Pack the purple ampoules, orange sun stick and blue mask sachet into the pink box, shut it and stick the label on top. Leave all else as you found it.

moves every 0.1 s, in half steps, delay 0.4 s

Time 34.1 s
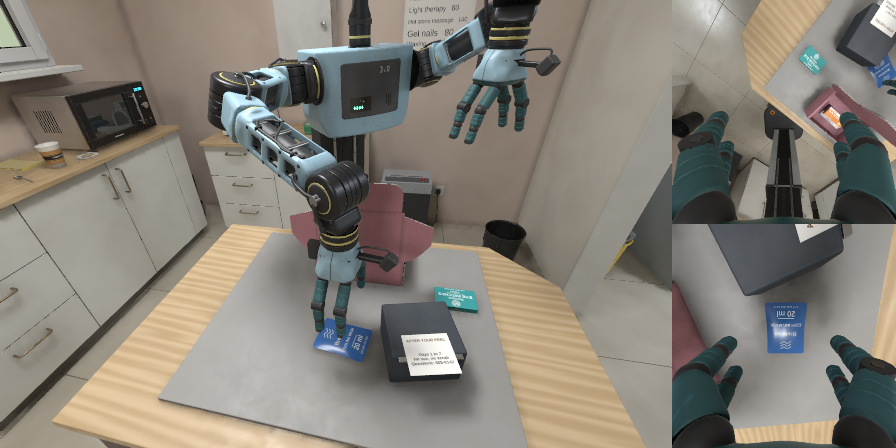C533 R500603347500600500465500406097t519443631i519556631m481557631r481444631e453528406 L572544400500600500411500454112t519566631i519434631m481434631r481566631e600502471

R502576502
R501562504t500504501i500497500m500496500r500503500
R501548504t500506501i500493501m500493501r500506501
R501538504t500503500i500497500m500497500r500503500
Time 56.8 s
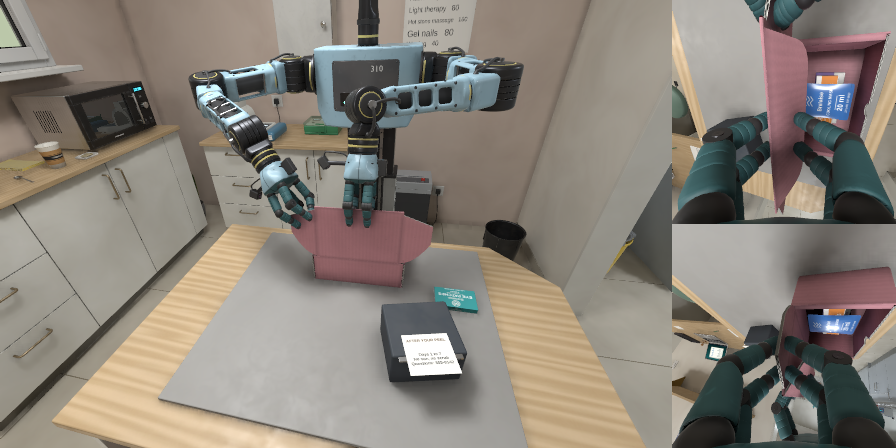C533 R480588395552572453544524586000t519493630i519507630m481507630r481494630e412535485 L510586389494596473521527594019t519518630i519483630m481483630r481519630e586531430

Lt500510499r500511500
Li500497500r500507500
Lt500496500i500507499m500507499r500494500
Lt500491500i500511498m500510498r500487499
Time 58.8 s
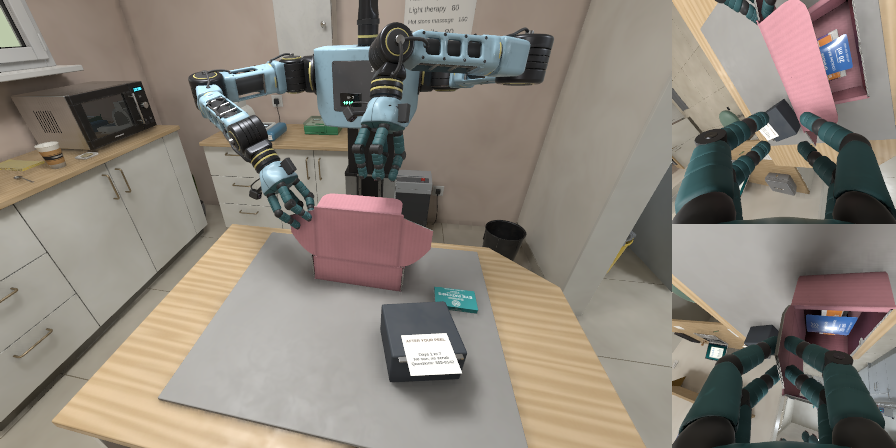C533 R480588395552572453544524586001t519491630i519508631m481509631r481491631e412535485 L522560388485588456570541559031t519524631i519476631m481477631r481524631e603520435

Ri500505500m500505500 L555524486459592478500
Rm500502500 L550532487459592478500
Ri500501500 L548538487459592478500
L545544487461590480500
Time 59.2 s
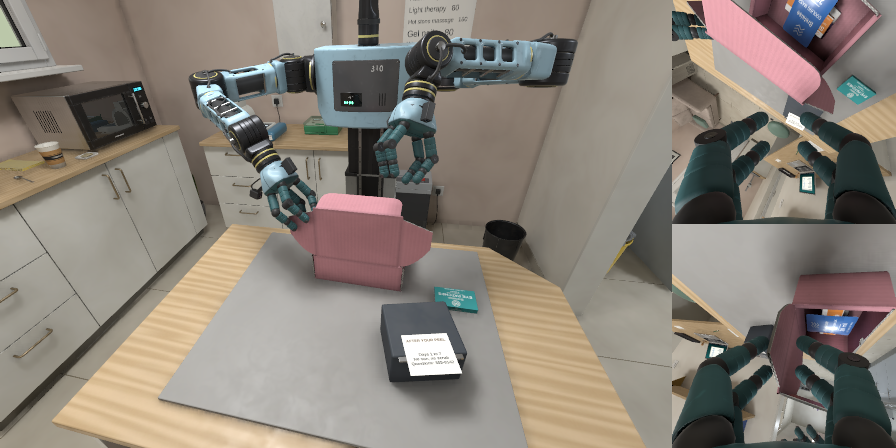C533 R480588395552572453544524586034t519474631i519524631m481524631r481475631e412535485 L532560385470580448592538505032t519524631i519476631m481476631r481524631e619524442

L543548486461590480500
L540552488459592480500
L538554488459592478500e514518514
L536554489459592478500
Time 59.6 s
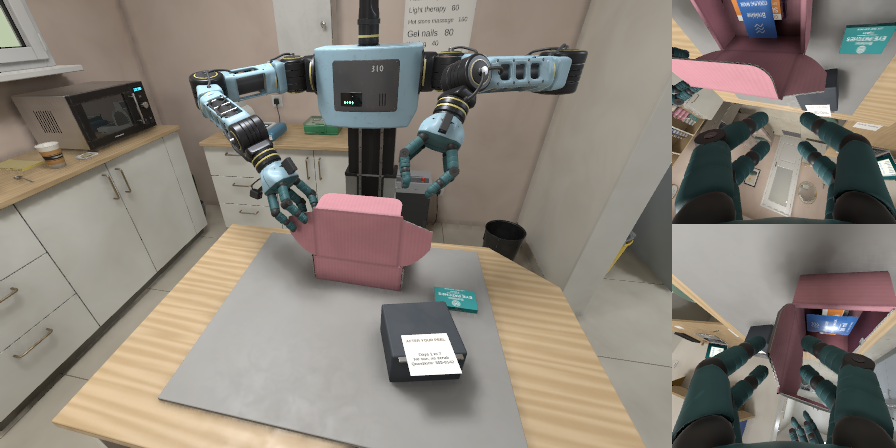C533 R480588395552572453544524586036t519473631i519526631m481526631r481474631e412535485 L540566382452573451584521450032t519524631i519476631m481476631r481524631e631529450

R500498502 L534552489459590480500
L530548490462584482500
L526542492466572485500
L517528496477548488500
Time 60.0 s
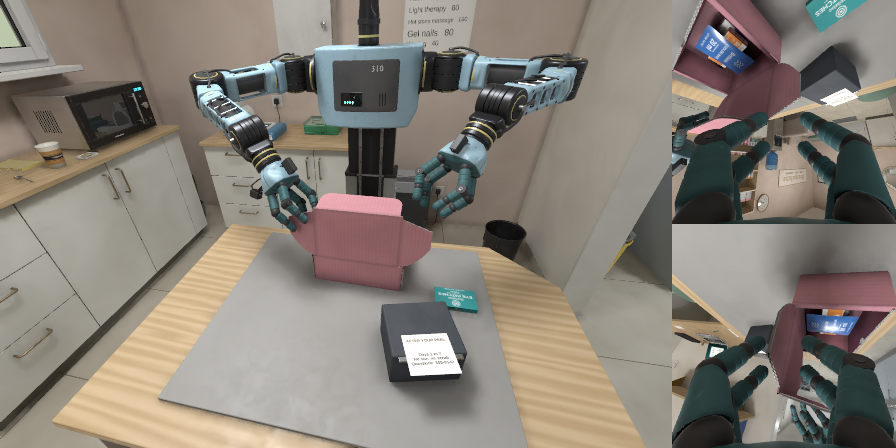C533 R480588395552572453544524586036t519473631i519526631m481526631r481474631e412535485 L546576380438570464547497412032t519524631i519476631m481476631r481524631e634533454

hold
hold
L500498502498502500500
L500498502
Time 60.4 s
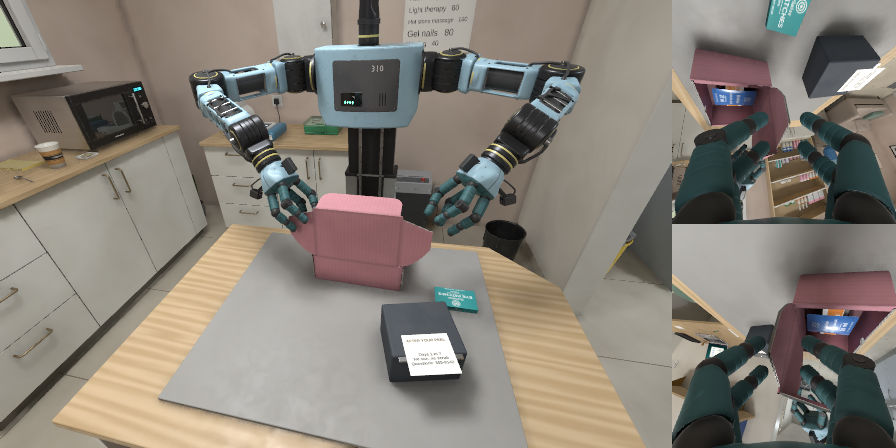C533 R480588394552572453544524586036t519473631i519526631m481526631r481474631e412535485 L550583379432571479505476403032t519524631i519476631m481476631r481524631e632537452

hold
hold
hold
hold
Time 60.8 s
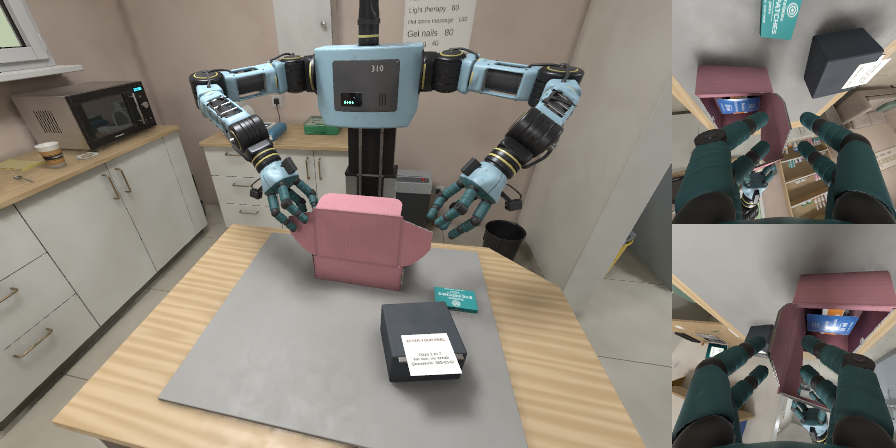C533 R480587395552572453544524586036t519473631i519526631m481526631r481474631e412535485 L551583379432571480501474403032t519524631i519476631m481476631r481524631e632537452

L497498504
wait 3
R483514506491504503500t500506500i500495500m500495500r500505500 L487510494490506500500t500496500i500504500m500504500r500496500
R472528510483508504500t500512500i500489500m500489500r500511500 L474522488483510504500t500496499i500506499m500507498r500493498
R478538511490516500500t500504499i500495499m500495499r500505499 L461538490t500496500i500504500m500504500r500495500
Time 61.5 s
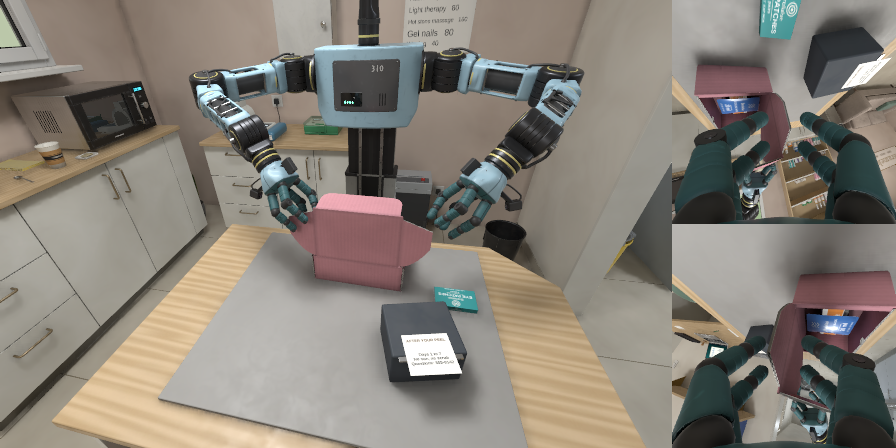C533 R480588394552572453544524586036t519473631i519526631m481526631r481474631e412535485 L550584379432571480501474403032t519524631i519476631m481476631r481524631e632537452

R497538510501520496500t500508497i500486496m500487496r500513496 L453546501493502503500t500496500i500504500m500504500r500495500
R507526507507516495500t500506500i500495500m500495500r500505500 L456548512506490499500i500503501m500503501e479506481
Rt500503501i500497501m500497501r500503501 L465542517512482498500t500496500i500504500m500504500r500496500
Rt500496501i500499502m500500502r500501502 L480524515512484498500t500498500i500502500m500502500r500499500
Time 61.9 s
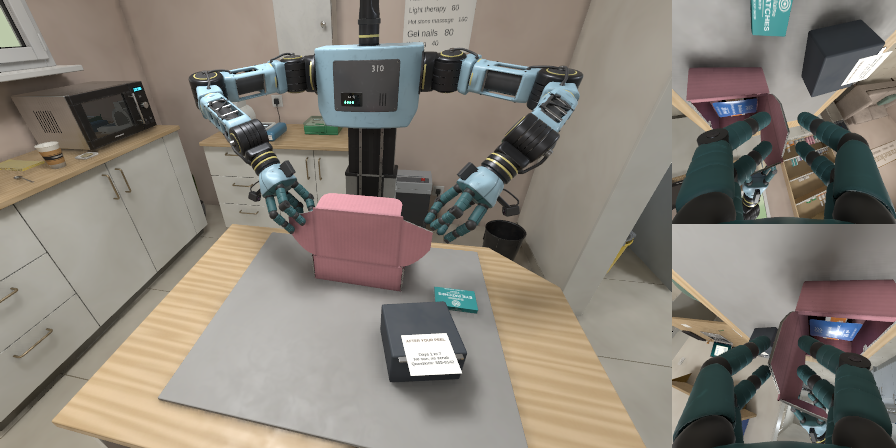C533 R477591395549569447547530583021t519482631i519519631m481519631r481481631e410536488 L547587377430569479498468405024t519521630i519480630m481481630r481519630e630539451

Ri500497501m500498501r500503501 Lt500493498i500511496m500511496r500489496
R501498504i500496500m500496500r500504500 Lt500486495i500521491m500521491r500479491
Ri500495500m500495500r500505500 Lt500486494i500521490m500521490r500478490
Ri500495500m500495500r500503500 Lt500486493i500520489m500520489r500479488
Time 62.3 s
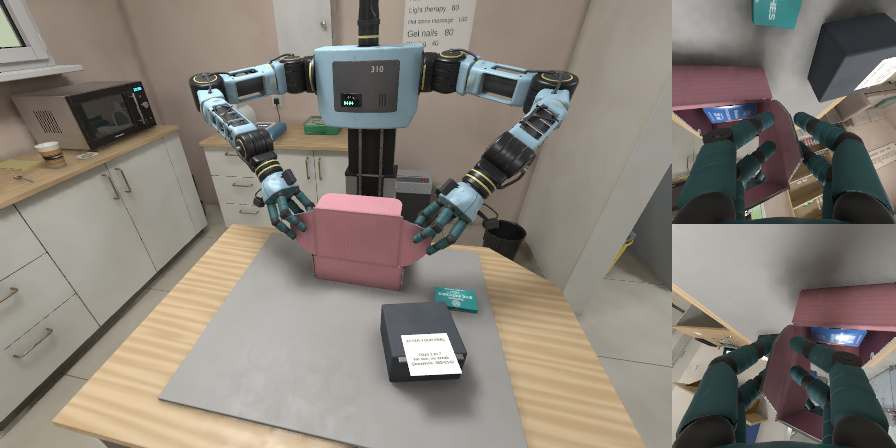C533 R478595395547570446554526580014t519484631i519514631m481515631r481485631e410537487 L541594378432570477504473404017t519517631i519483631m481484631r481516631e628540448

Ri500495500m500496500r500500499 Lt500489494i500516491
Ri500495500m500496500r500500499 Lt500489495i500515492m500519489
Rm500495500
Rt500504499i500495498m500495498r500507498
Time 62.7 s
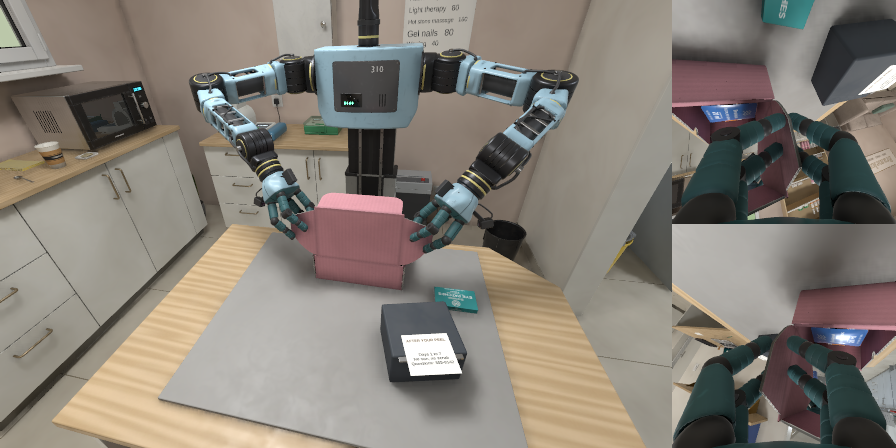C533 R478595396547570446554526580012t519481631i519509631m481510631r481488632e410537487 L540594379433570478505474404000t519509628i519495627m481493628r481507628e627540448

Rt500511496i500485491m500486492r500518492
Rt500517493i500477485m500477485r500527486
Rt500515493i500478485m500476484r500527484
R501498506502510498500t500513494r500527484 L499500506502490500500
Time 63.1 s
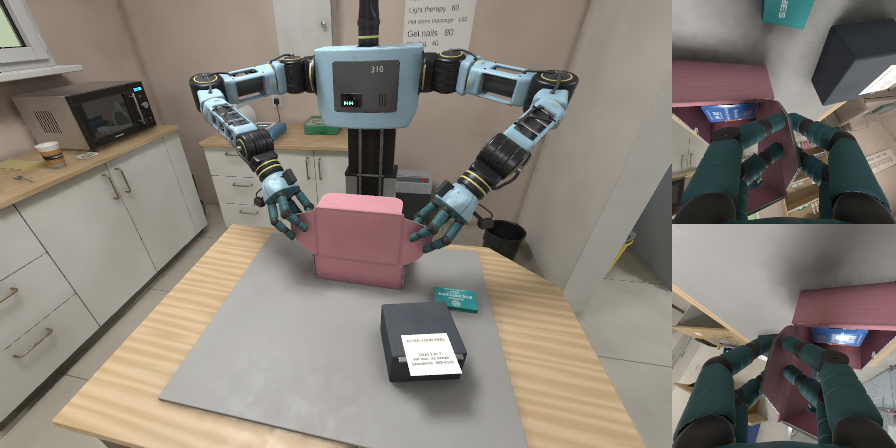C533 R478595396547570446554526580007t519481631i519504631m481506631r481488631e410537487 L540594379433570478505474404000t519509628i519495627m481493628r481507628e627540448

R504500511505524497500 L500500512504476503500
R510500516505540495500i500480487m500478486 L499500518508460503500
R513500518503548492500 L499500522509450505500
R515500519503554490500 L496500524509446505500
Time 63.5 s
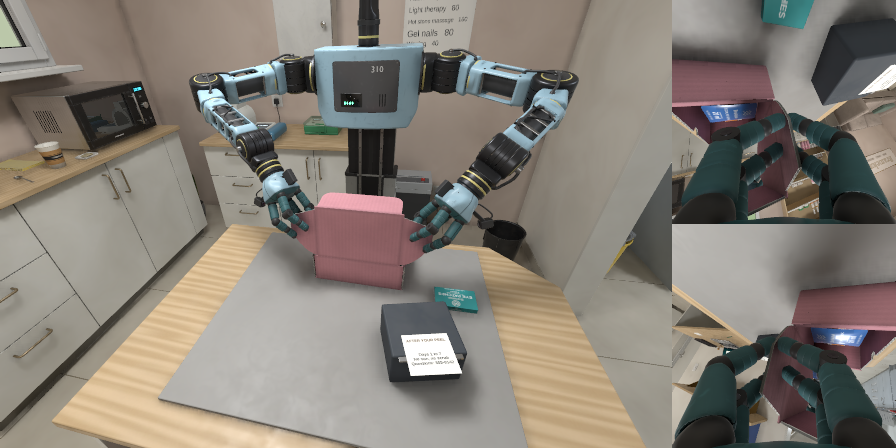C533 R478595396546570446555526580000t519486629i519500628m481504629r481490630e410537487 L540594379433570477506474404000t519509628i519495627m481493628r481507628e627540448

R518500517504554488500 L492500525509446507500
R518500515504556488500 L490500523509446507500
R520498513502556488500 L488500523509446509500
R521498511502556486500e527524472 L487500520508446511500
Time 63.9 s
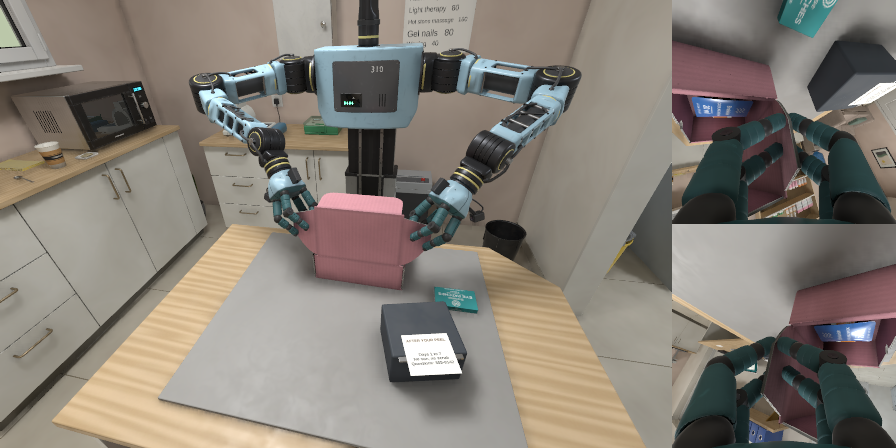C533 R480595398534570438573521565000t519486629i519500628m481504629r481491630e410538487 L540595381439571464531479407000t519509628i519495627m481493628r481507628e630538450

R523498510500554486500 L485500520508446511500
R523500508500554484500 L481500519508446513500
R523500506500552484500 L479500517510446514500
R524500504500552484500 L480500515508446515500
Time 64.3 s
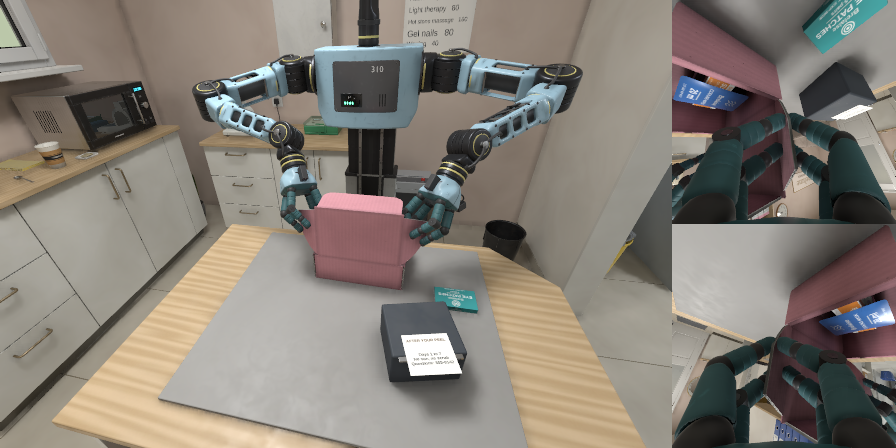C533 R482595400518570431591515538000t519486629i519500628m481504629r481491630e413543484 L539595384450570450559485420000t519509628i519495627m481493628r481507628e631538451

R524500504498552484500 L480500515508448515500
R526500502498552484500 L478500515506448517500
R526500502496552483500t500512495i500481487m500477484 L478500513506448517500
R523504506488546488500 L481504515495454517500
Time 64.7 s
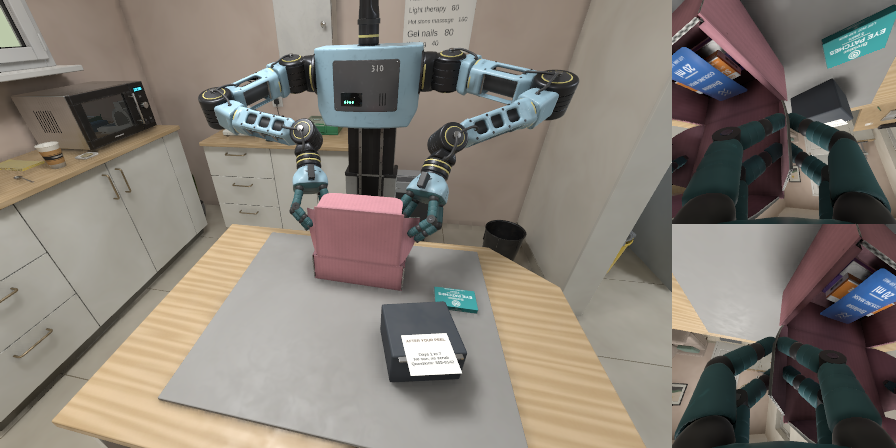C533 R485595401502570428599506509000t519487628i519500628m481504630r481491630e419547479 L537595387462570440581494442000t519508628i519495627m481493628r481506628e628542448

R520512513475534494500 L489510519483466518500
R515520522461518504500e525530494 L496520526465480517500
R512528530448504512500 L504528529449494517500
R507534533442494520500 L509534532439504513500t500490495m500520488r500482490e512552530
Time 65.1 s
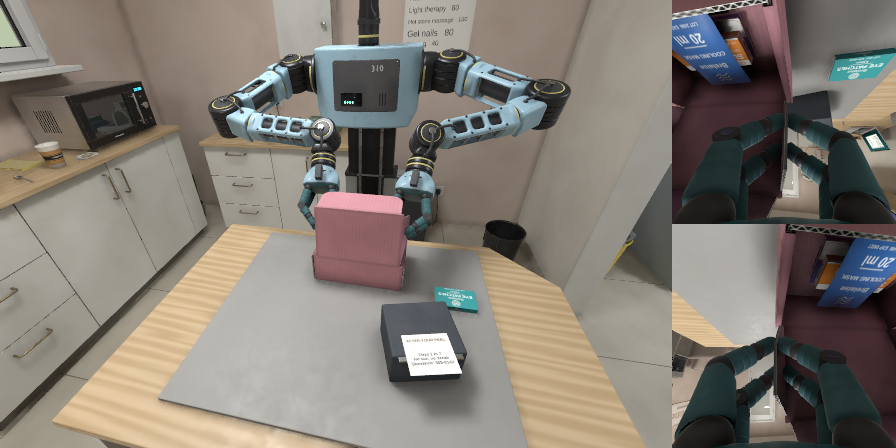C533 R489595400487569428598497479000t519487628i519500628m481505630r481491630e427552473 L534595388474568432595504468000t519508628i519495627m481493628r481506627e622546445

R507538531442490522500 L510538530438508511500e510550530
R506532525453490519500 L508532526450508509500
R504522517470494512500 L504522517469506505500
hold
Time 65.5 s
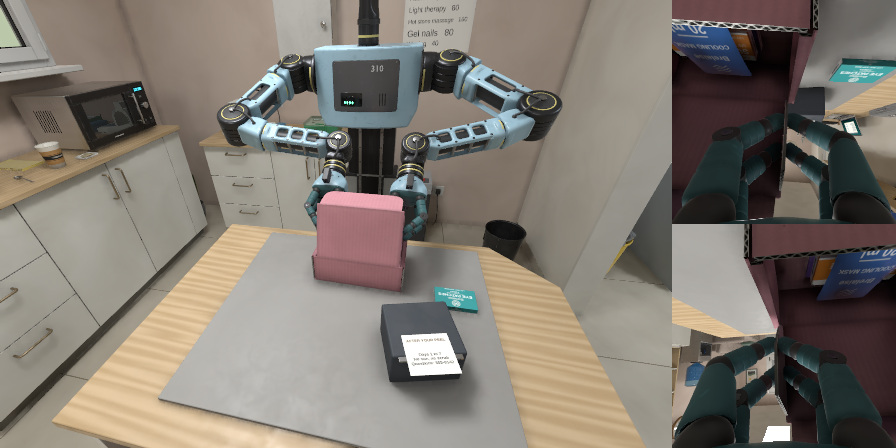C533 R490599404479547414596494473000t519487628i519500628m481505630r481492630e430557473 L534598392474547416596506474000t519508628i519495627m481492628r481506627e622554448

hold
Rt500509496i500479486m500476484
R499500504
Rt500507498i500483490m500481489r500520489
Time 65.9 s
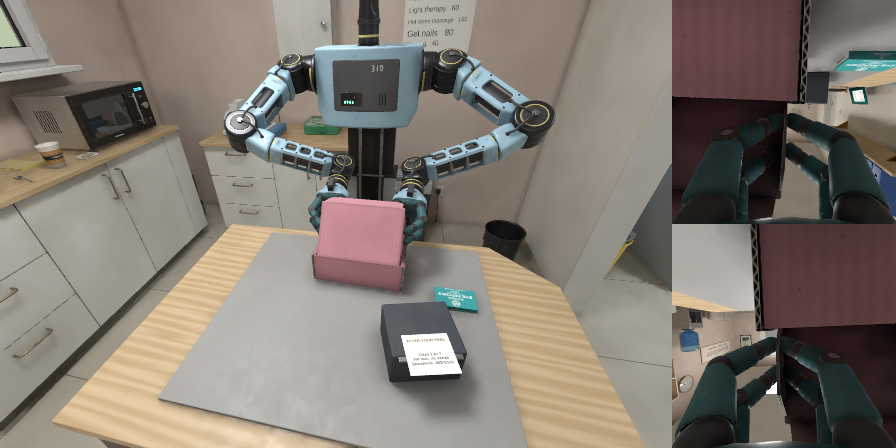C533 R491602406479526406597496477000t519488628i519501629m481504629r481491630e432562474 L535602394470526408595503469000t518508628i519494627m481493628r481506627e623559451

Rt500502499i500494497m500493497r500507497
Rt500499500i500501500m500501500r500499500
Rt500497500i500503500m500503500r500497500
Rt500495500i500505500m500505500r500495500
Rt500491501i500516500m500514500r500491500
R500498502t500493502i500515501m500512501
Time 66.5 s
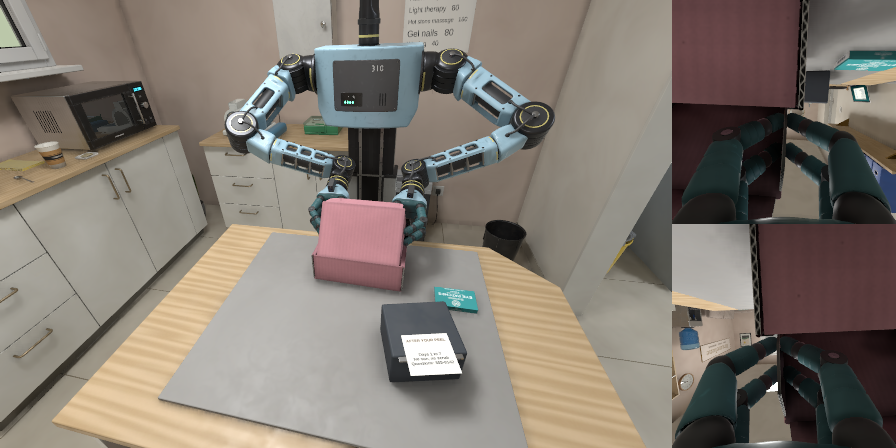C533 R491602406479526406597497477000t519487628i519502629m481505630r481491630e432562474 L535602394469526408595503469000t518508628i519494627m481493628r481506627e623559451

Rt500498502
R501496506t500500502i500507502m500505501r500496501
R507490531i500503501
R511484558m500502500 Lt500491496m500521487
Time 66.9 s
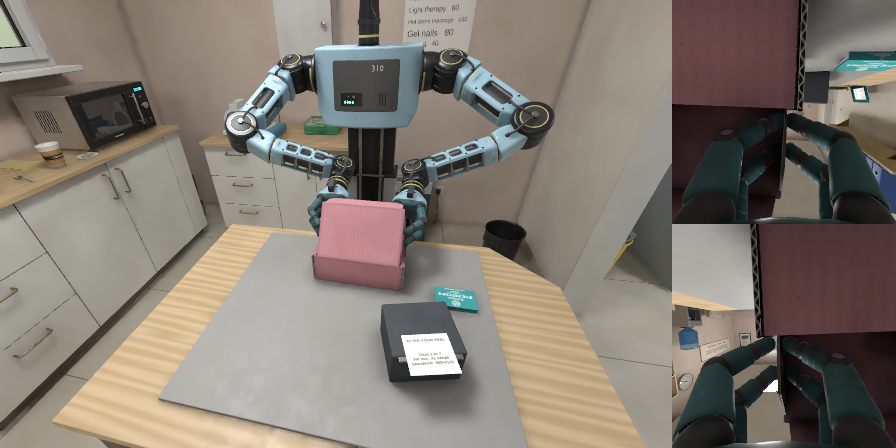C533 R491602407479526406597497478014t519481629i519511630m481513630r481484630e432562474 L535602394470526408595503469000t518508628i519494627m481493628r481506627e622559451

R504478581i500501500
R485478583500502500500t500495500i500506500m500506500r500495500e475498516
R448482553505510493500t500493500i500508500m500508500r500493500e458486526
R413488511511520483500e442476534
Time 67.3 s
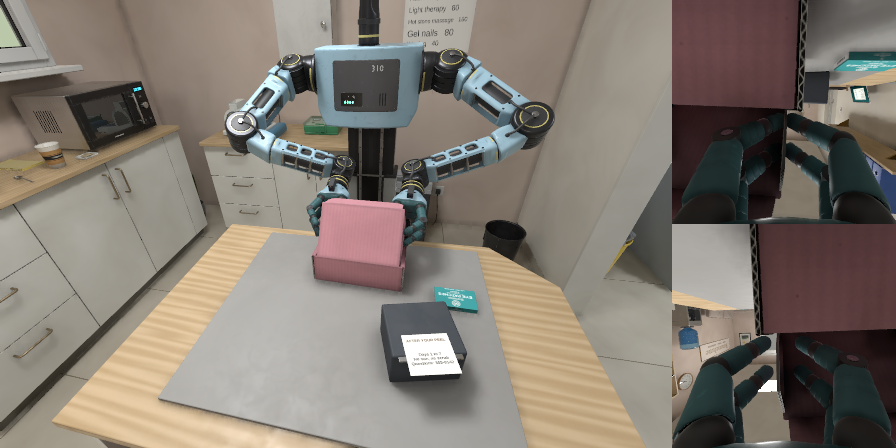C533 R492602409479526406597497478025t519479631i519520631m481520631r481479631e432562475 L535602394470526408595503469000t518508628i519494627m481493628r481506627e622559451

R380494466518532472500m500504500e435468543
R360496436523542465500e435460543
R349492418528550460500
R351488413531554454500
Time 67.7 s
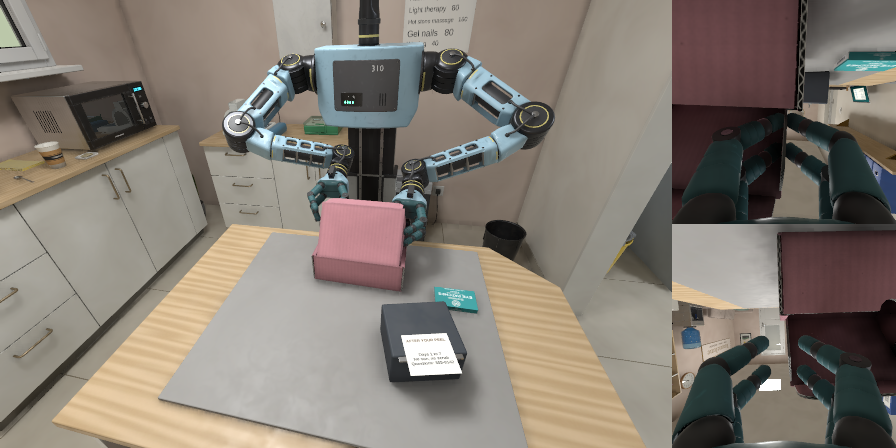C533 R488598420478528407597496476035t519474631i519526631m481525631r481475631e426561479 L535602395470526408595503469000t518508628i519494627m481493628r481506627e622559451

R378476413534560449500
R414462416537566443500
R465446424540570439500
R512434433540570437500e578468411
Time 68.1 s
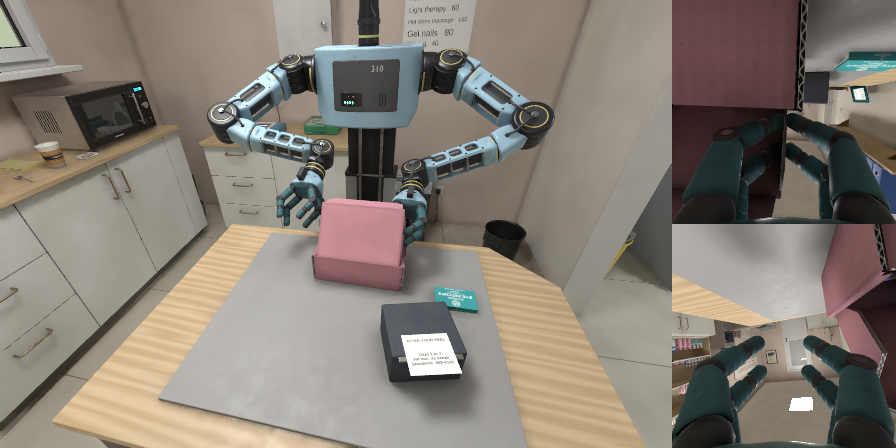C533 R465598409464546419586482452040t519472631i519528631m481528631r481472631e416554485 L535602394470526408595503469000t518508628i519494627m481493628r481506627e623559451

R561424446542570438500e606460399
R595418458542570438500
R624418472542568438500
R642422485540566439500
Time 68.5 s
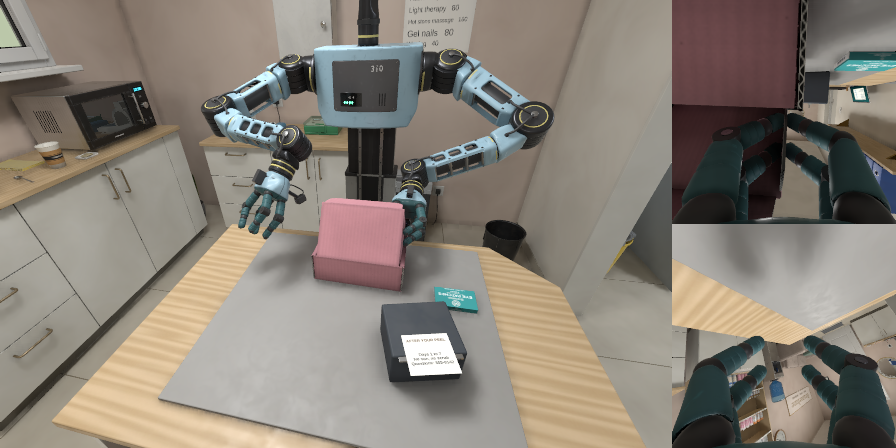C533 R450593395458574448553473419040t519472631i519528631m481528631r481472631e422550477 L535602394470526408595502469000t518508628i519494627m481493628r481506627e622559451

R655438505534560447500
R662458527529552456500
R660488553521536469500
R653512570513522480500e551520496
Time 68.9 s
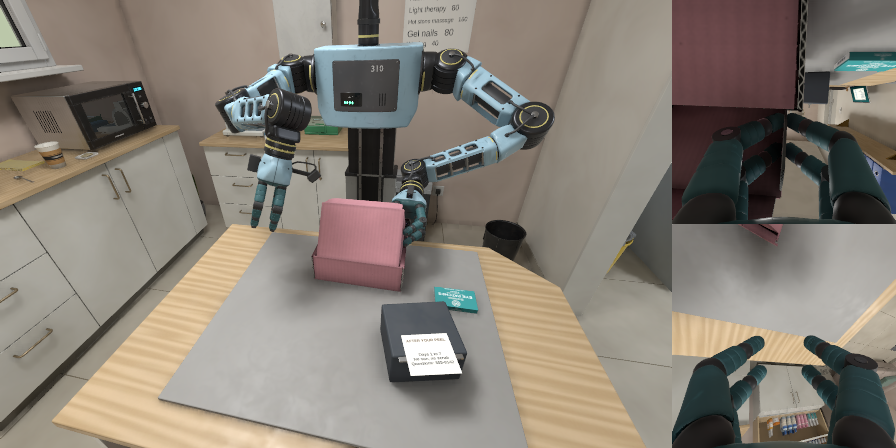C533 R466580389475595483507485401040t519472631i519528631m481528631r481472631e444542461 L535602394470526408595503469000t518508628i519494627m481493628r481506627e622559451

R638528578506512489500e524524500
R616538572503506494500e514514500
R577548550
R541554522
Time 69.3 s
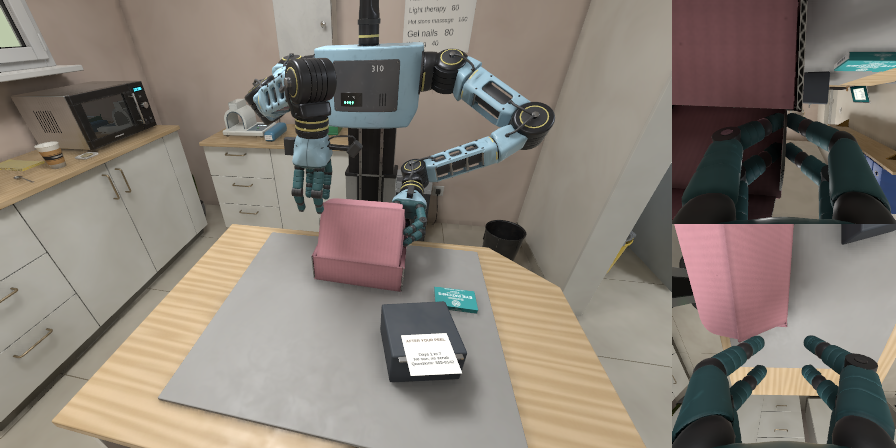C533 R494574393498600504477503403040t519472631i519528631m481528631r481472631e461540457 L535602394470526408595503469000t518508628i519494627m481493628r481506627e622559451

R513542506
R500524500
Lt500492497i500516491m500522486
hold
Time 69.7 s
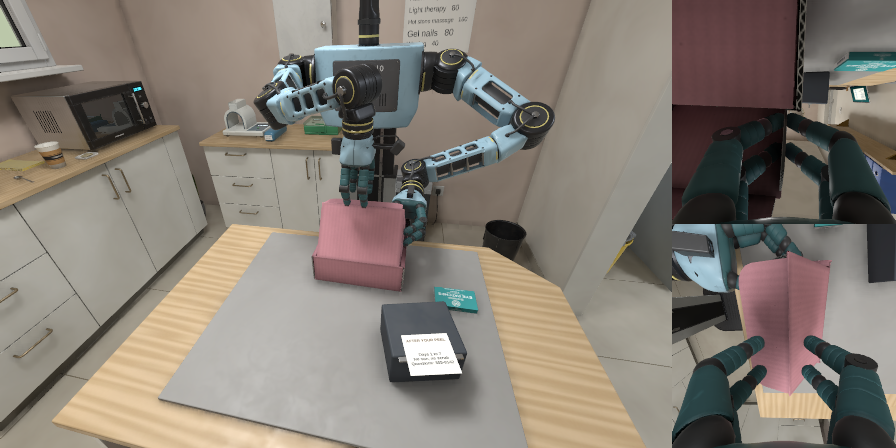C533 R513580404501600506474506404040t519472631i519528631m481528631r481472631e463542457 L535602395470526408595503469000t518508628i519494627m481493628r481506627e622559451

hold
hold
hold
hold
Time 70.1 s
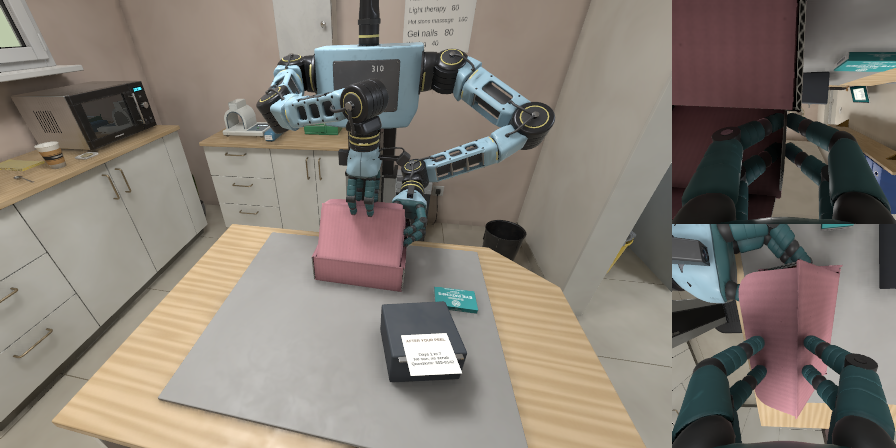C533 R514585404501600506474506404040t519472631i519528631m481528631r481472631e464544458 L535602394470526408595503469000t518508628i519494627m481493628r481506627e622559451

R496500501
hold
R495500503
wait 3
Lt500496499i500508496m500512494r500491496
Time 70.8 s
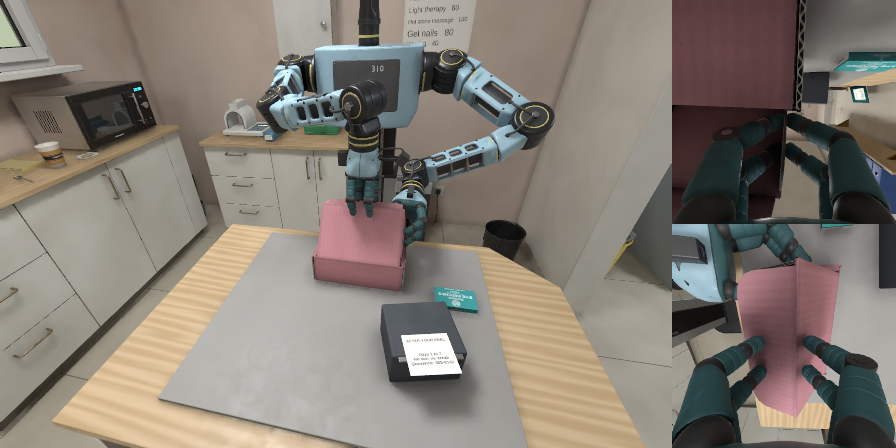C533 R514585403502600506474506404040t519472631i519528631m481528631r481472631e464544458 L535602394470526408595503469000t518508628i519494627m481493628r481506627e622559451

Lt500501500i500501500m500501500r500501500
Lt500502500i500498500m500498500r500502500
Rm500499500 Lt500504500i500496500m500496500r500504500
Lt500504500i500496500m500496500r500504500
Lm500497500
Lt500504501i500494501m500495501r500505501
Lt500505502i500493502m500494502r500507502
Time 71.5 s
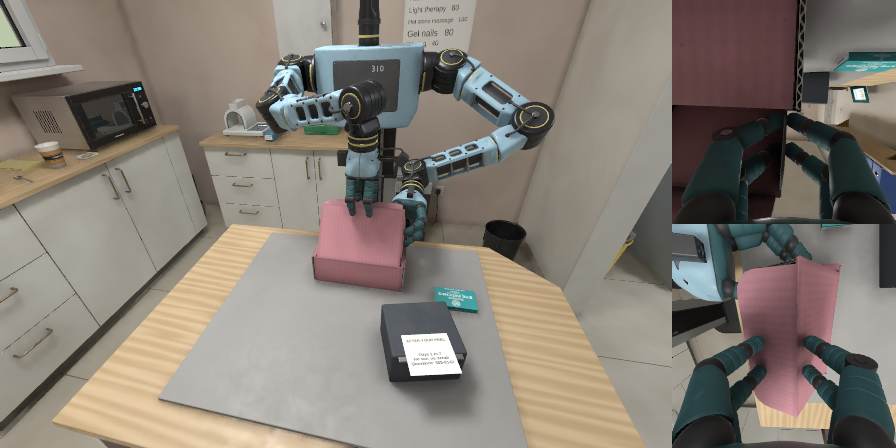C533 R513585403502600506474506404040t519472631i519529631m481529631r481472631e463544458 L535602395470526408595503469001t518510628i519493628m481491629r481508628e622559451

Rm500498500 L503494519t500506502i500492502m500493502r500508502
L509486546i500493502r500507502
L524480568t500503501m500496501
L544476573500498500500i500497501
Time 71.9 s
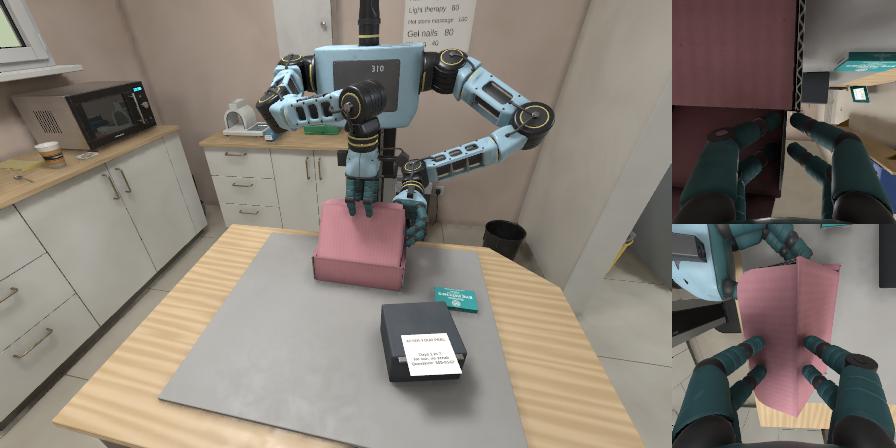C533 R513585404502600506474506404040t519472631i519529631m481529631r481472631e463544458 L535602395470526408595503469011t518515629i519488628m481486629r481513628e623559451

R497506504 L554478547508496499500
R498520500496500501500 L552480502524494500500t500501500
R497532495491500503500 L549468457548492501500m500499500
R495538493490500502500i500499500 L549446431570488503500
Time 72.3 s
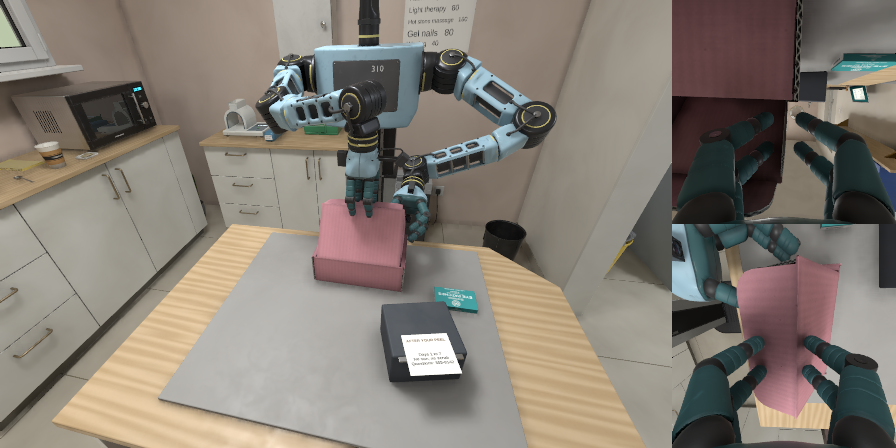C533 R513585403502600506474506404040t519472631i519529631m481528631r481472631e463544458 L538600402470526408595503469023t518520631i519481630m481480631r481520630e627558454

R496540499481500505500 L559418432584484505500
R500542512468500509500 L569392458590484506500
R504544527454500511500m500498500 L579378488594484508500
R506548537445500514500 L588370519598484507500
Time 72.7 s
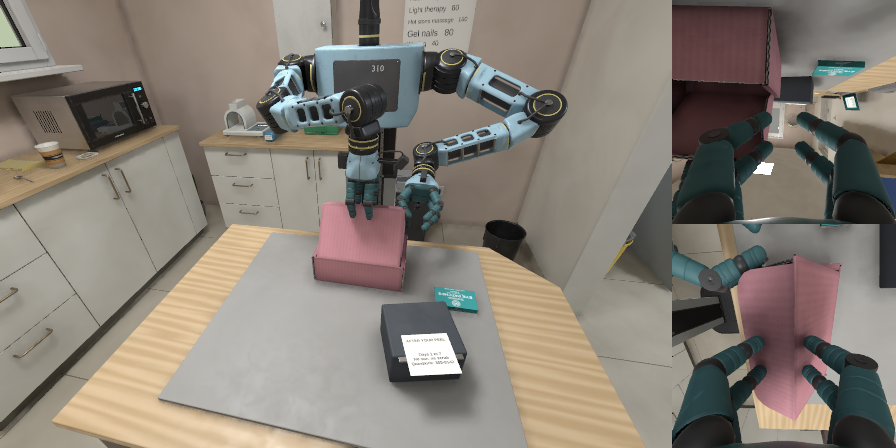C533 R513588403501600503474503404041t519472631i519529631m481528631r481472631e463546458 L547597401473541413596507474025t518521631i519480631m481479631r481520631e635549458

R506550539443500514500 L589374540598486507500
R507550533452500513500 L584386547592488506500
R506544529 L568408543576490505500e490470488
R503530521500500500500m500497499e495510505 L542444529550494504500
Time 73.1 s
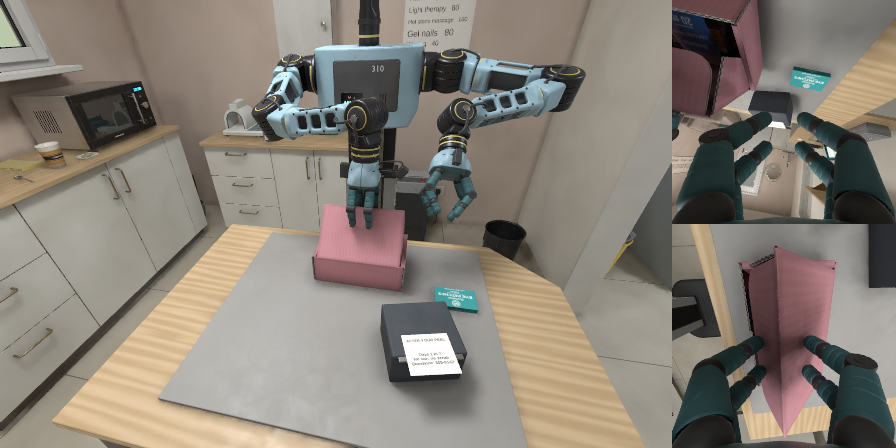C533 R514595404495599484474483405040t519472631i519528631m481528631r481472631e455552461 L560581394479579442598520491025t518521631i519480631m481479631r481520631e640534462

R501520518528500492500t500501499 L520474517
R502514514548500487500i500497499
R502516516557500484500
R504520517553500484500m500496499
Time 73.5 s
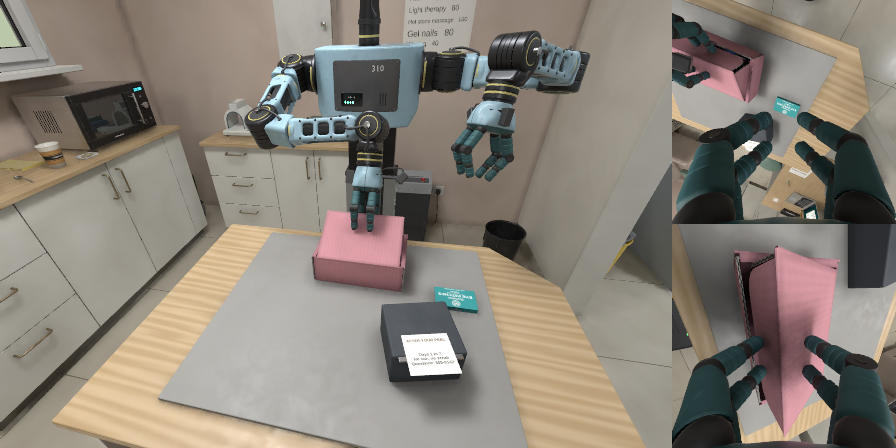C533 R515602408489591460476458412042t519471631i519529631m481529631r481472631e452557463 L573563402477596484597524509025t518521631i519480631m481479631r481520631e640529461

R502522514543500486500t500500501i500496500
R500518510526500492500m500497500
R499510506513500496500
Rm500501501
